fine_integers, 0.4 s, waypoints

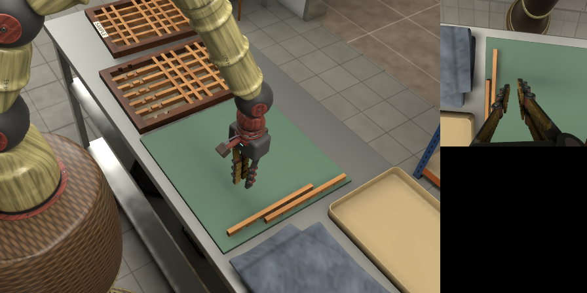R 437 -263 115, 1 0 -100, 15 99 1, 18. Base. Camera -196 -665 1056, 53 41 -74, 64 -77 3
43653,-26268,11501,2337,31248,69,1814,0,0,0

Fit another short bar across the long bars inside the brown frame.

40742,-32155,9058,4585,30987,-55,1813,2,2,0
